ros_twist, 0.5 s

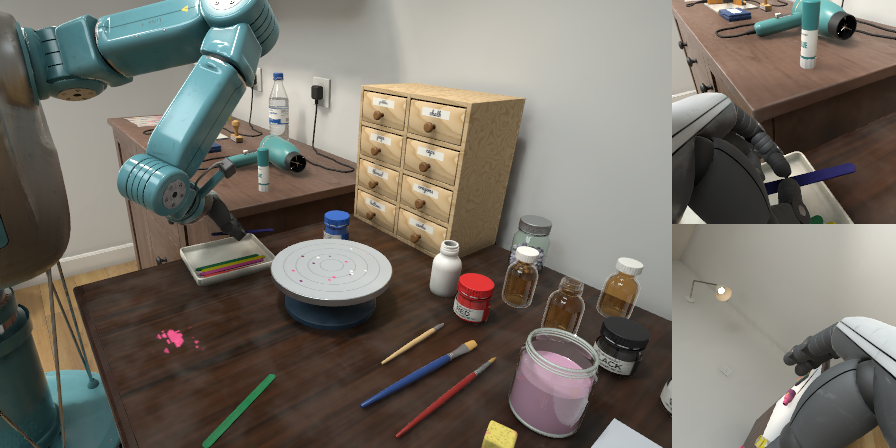R 535 -105 997, 26 96 11, 96 -27 10, 96, tips 15 -12 123, 21 106 124, 4 106 125. L 312 432 796, 12 63 -77, 98 -19 0, 0, tips 18 -35 106, 19 -55 108, 6 -44 65. Camera 951 150 1124, -72 56 -41, 60 80 4

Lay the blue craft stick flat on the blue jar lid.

right_twist: {linear: {x: 0.000, y: 0.000, z: 0.000}, angular: {x: 0.00, y: 0.00, z: 0.00}}
right_gripper: {position: 0.096}
right_thumb: {thumb_x: 0.000, thumb_y: 0.000, thumb_z: 0.000}
right_index: {index_x: 0.000, index_y: 0.000, index_z: 0.000}
right_middle: {middle_x: 0.000, middle_y: 0.000, middle_z: 0.000}
left_twist: {linear: {x: 0.049, y: 0.173, z: 0.055}, angular: {x: 0.01, y: 0.00, z: -0.64}}
left_gripper: {position: 0.000}
left_thumb: {thumb_x: 0.000, thumb_y: 0.000, thumb_z: 0.000}
left_index: {index_x: 0.001, index_y: 0.002, index_z: -0.001}
left_middle: {middle_x: 0.000, middle_y: -0.001, middle_z: -0.001}
